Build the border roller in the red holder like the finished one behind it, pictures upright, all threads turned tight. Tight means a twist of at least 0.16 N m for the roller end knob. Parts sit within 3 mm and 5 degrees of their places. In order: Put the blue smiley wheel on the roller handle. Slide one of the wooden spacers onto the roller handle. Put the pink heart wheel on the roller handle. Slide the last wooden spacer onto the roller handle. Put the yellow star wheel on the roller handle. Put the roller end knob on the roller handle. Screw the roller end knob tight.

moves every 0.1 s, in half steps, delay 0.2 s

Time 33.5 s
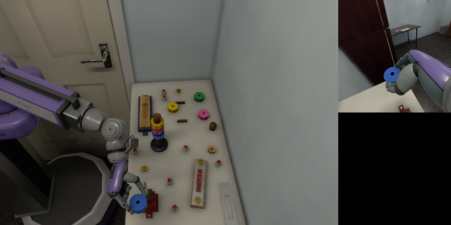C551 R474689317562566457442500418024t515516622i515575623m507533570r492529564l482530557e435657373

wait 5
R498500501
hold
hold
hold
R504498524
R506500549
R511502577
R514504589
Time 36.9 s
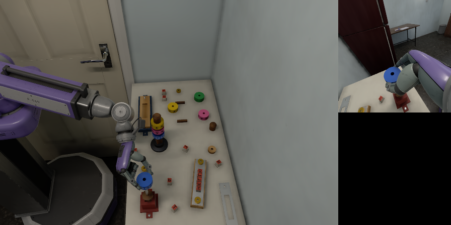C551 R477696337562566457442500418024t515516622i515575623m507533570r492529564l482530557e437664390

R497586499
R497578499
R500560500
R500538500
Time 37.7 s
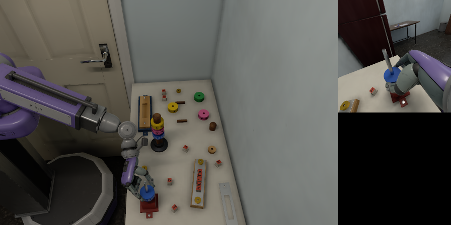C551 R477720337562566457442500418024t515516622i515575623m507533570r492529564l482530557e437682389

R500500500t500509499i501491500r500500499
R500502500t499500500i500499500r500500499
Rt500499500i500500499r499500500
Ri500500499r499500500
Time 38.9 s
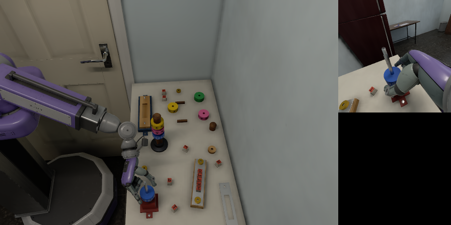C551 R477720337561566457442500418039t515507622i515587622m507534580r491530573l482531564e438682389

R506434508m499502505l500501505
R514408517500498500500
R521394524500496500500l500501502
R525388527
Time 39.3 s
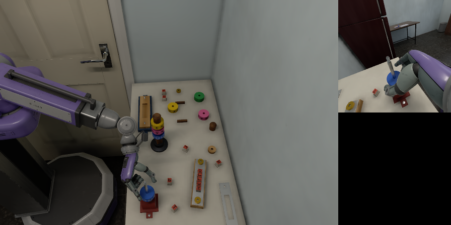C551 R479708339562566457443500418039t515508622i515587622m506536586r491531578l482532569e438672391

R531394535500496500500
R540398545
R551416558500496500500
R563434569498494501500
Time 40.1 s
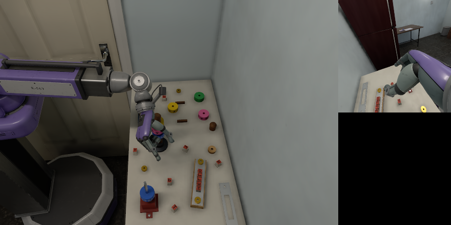C551 R500677364563568462448500415039t515508622i515587623m506536587r491531578l482532570e455647408

R571538580500494500500
R566556574501494502500
R557572568503494501500
R552582559503494501500
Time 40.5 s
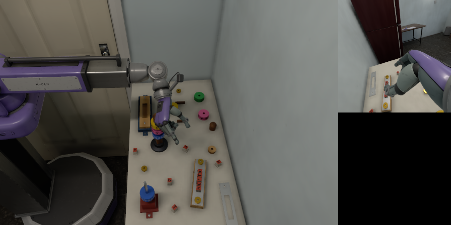C551 R513684378563568463451499413039t515508622i515587623m506536587r491531578l482532570e468652421

R546590554
R541596547501496502500
R537600545501494502500
R535602542
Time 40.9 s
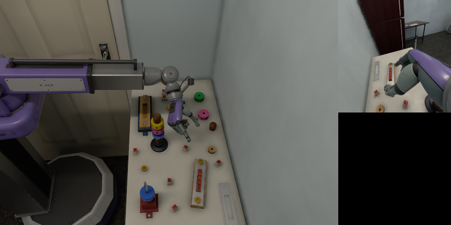C551 R523702390564569465453499412039t515508622i515587623m506536587r491531578l482532570e477667430

R534604540503496501500
R532602537503496501500
R527586533
R518562524501496502500
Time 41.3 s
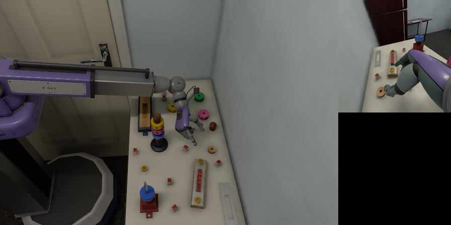C551 R531726399565569468456500410039t515508622i515587623m506536587r491531578l482532570e484685437

R512538514
R503518505
R500506500
hold
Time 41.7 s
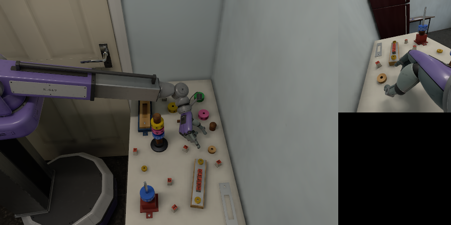C551 R533733402565570469457500410039t515508622i515587623m506536587r491531578l482532570e487694440

hold
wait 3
R499496498
hold
hold
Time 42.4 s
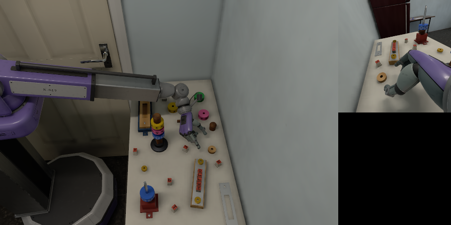C551 R533733402565570469457500410039t515508622i515587623m506536587r491531578l482532570e487694440

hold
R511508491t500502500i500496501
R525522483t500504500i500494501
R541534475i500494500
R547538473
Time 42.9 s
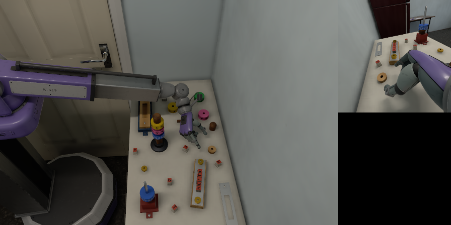C551 R536735401565570469457500410036t515510622i515584623m506536587r491531578l482532570e489695438

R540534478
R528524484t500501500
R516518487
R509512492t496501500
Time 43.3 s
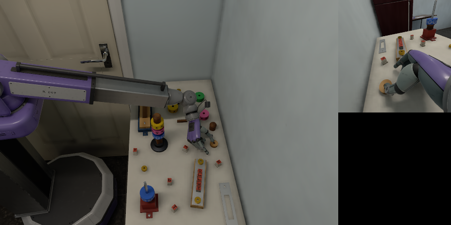C551 R544741396565570469457500410030t520513622i515580623m506536587r491531578l482532570e497701435

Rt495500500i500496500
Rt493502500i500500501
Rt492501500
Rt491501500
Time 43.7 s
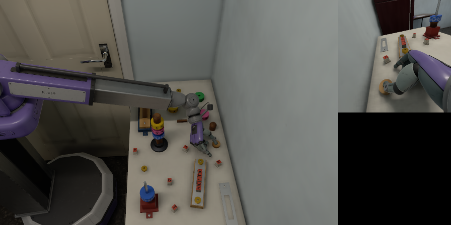C551 R545742396565569470457501410029t522514622i515578623m506536587r491531578l482532570e498702434

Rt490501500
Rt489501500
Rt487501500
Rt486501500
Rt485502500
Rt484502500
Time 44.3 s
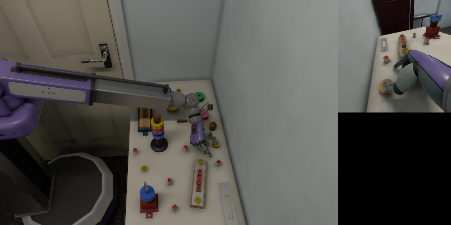C551 R545742396565569470457501410029t520515622i515580623m506536587r491531578l482532570e498702434

Rt484502499
Rt483502499
Rt482502498
R497504499t482502498
R497484499t481502498
R493464504t482501498
R480454528498498501500
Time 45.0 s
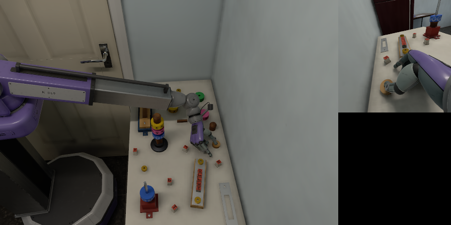C551 R545741396565569470457501410027t513517622i515580623m506536587r491531578l482532570e498700434

R468456553498496501500t499499500
R466472557498496501500t510498502
R472488548500496500500t513498502
R482496527t511499501
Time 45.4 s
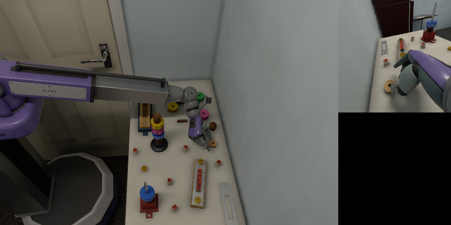C551 R540733404565570470459500409028t504516621i515580623m506536587r491531578l482532570e493694441

R491498511
hold
hold
hold
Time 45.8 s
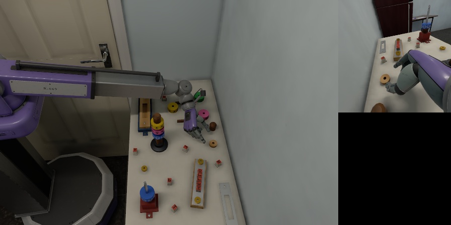C551 R538733408566570471460500409028t515515622i515580623m506536587r491531578l482532570e490694444

R508510494
R518522491
R530534484
R535538484
R530534487
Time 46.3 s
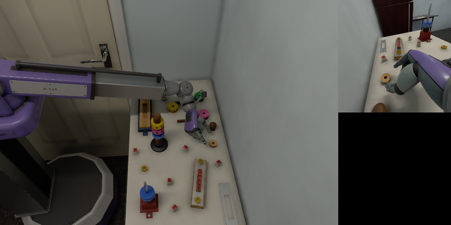C551 R542737406566570471460500409028t515515622i515580623m506536587r491531578l482532570e494697443

R519524489
R510512493
R504504495
hold
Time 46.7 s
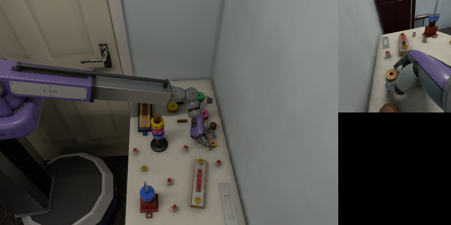C551 R547743404566570471460500409028t515515622i515580623m506536587r491531578l482532570e499702441

R499500498
Rt499500500
hold
Rt498500500
Rt499503500i500501500
Rt499506500i500498500
Rt499509500i500494500
Rt499510500i500493500
Ri499493500
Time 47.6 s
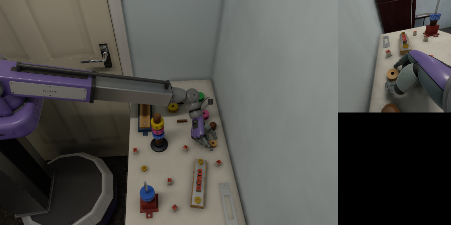C551 R547743404566570471460500408025t517518622i515579623m506536587r491531578l482532570e499703441

Rt498502500i499493500
Rt498502500i500493500
Rt499504498i501491499m500500499
Rt499510497i501487498m501498496r501499496l501499498
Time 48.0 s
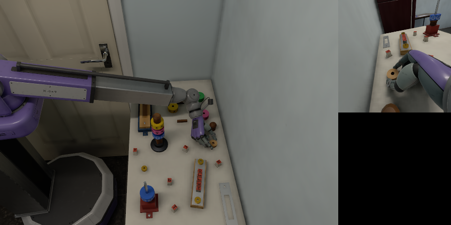C551 R547743404566570471460500409015t517524622i515572623m506536587r491531578l482532570e499703441

Rt500513496i502485498l502499496
R498486497t500512497i502488498m500498496r500499496
R494464494t500513496i502487498m500498496r500499496l502500496
R482436483t500509498i501493499m500498496r500499496l501499496
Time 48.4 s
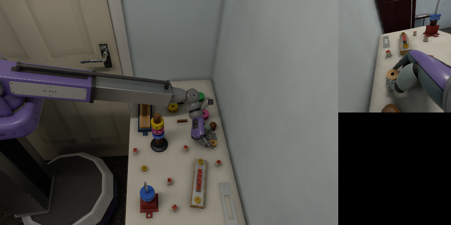C551 R547742404566570471460500408013t516524622i515569623m507534583r492530575l483531566e499702441

R464418468500502500500t500507498i500494499m500499496r500499496l501499496
R450408454m500499496r500499496l500500497
R443408447500502500500m500499496r500499496
R441410443499504498500t501508498i501492499r500500496
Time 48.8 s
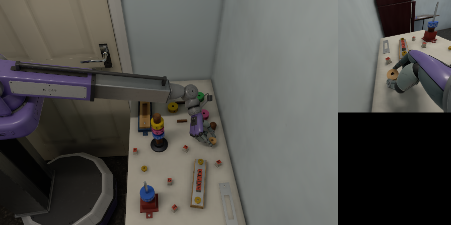C551 R542730400565570471459500409013t516524622i515570623m507533579r492529571l484530562e493689436

R438414440t501510498i501491499m500500497r500500496l500500499
R434422438500504500500t501508498i501492499m500500497
R429426434500504500500t501509498i501490499r500500497l501500499
R427434431t501510497i501488498m500500497r500500497l501500499
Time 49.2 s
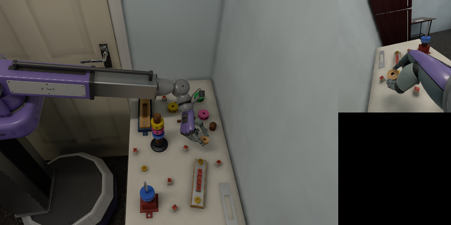C551 R531713388565570470458500409012t516524622i515570623m507532575r492529568l483531559e481674426

R421442425497504499500t501509498i501490499m500500497r500500497l501500499
R420452424t501510497i502489498r500500497
R417460423500504500500t501512497i502488498
R416466421500506500500t501511497i501489498m500500499
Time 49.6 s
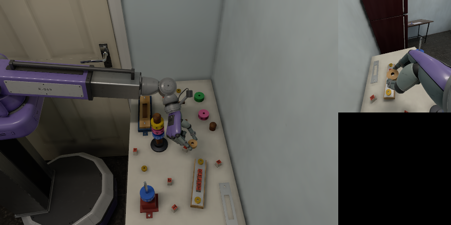C551 R514699372564569468456500410012t516524621i515570623m507532571r492529565l483531557e467664414

R415468420t501507499i501493499
R414472418500504500500m500500501r499501499l500500501
R412476419500504500500i501493499m500500502l500500502
R413480421498504501500t501508498m500500503
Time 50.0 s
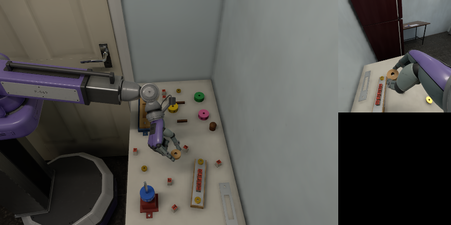C551 R499694358564570467454500411013t516524622i515570623m507532570r492529565l483531557e451658402

R414486422498504501500r500500499l501500502
R427498431500504500500i501492499r500500499
R449512452499504498500
R469518472t501506499i501492499
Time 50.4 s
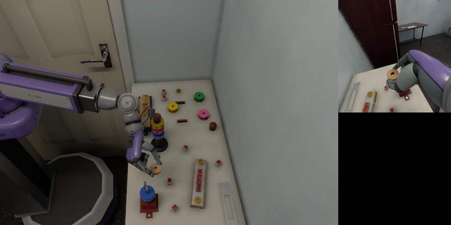C551 R481691341563570466452500412012t516524622i515570623m507532573r492529566l483531558e436656390

hold
Rr500500499
Rl501500502
hold
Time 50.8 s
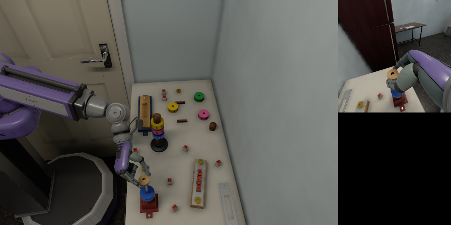C551 R477693337563569464451500413013t517524622i515570623m507532573r492529566l483531558e433658388

hold
hold
R500500500
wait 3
R500502500
R500504500
R501508502
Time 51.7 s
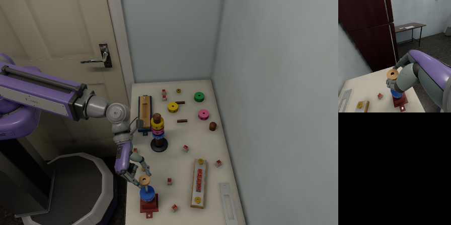C551 R477693337563569464450500413013t517524622i515570623m507532573r492529566l483531559e434659388

R498510501
R498510501
hold
R500502500
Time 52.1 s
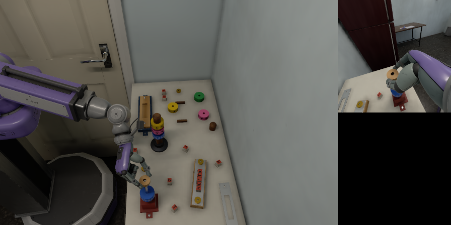C551 R477695338563569464451500413013t517524622i515570623m507532573r492529566l483531559e434660388

hold
hold
hold
R499516498
R499536498
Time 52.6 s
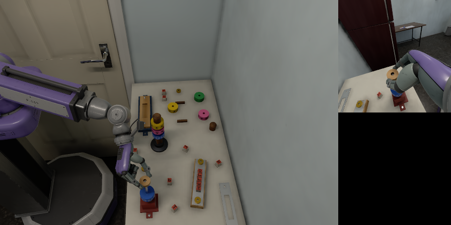C551 R478696338563569464451500413013t517524622i515570623m507532573r492529566l483531559e434661388

R497556499
R498566501
R498566501
R500558500501500502500t500507498
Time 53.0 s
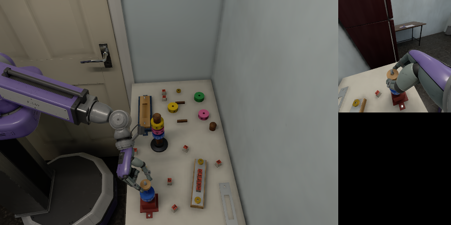C551 R477708338563569464450500413013t517524622i515570623m507532573r492529566l483531559e434669388

R500542500
R500528500
R498514501t500506499
hold
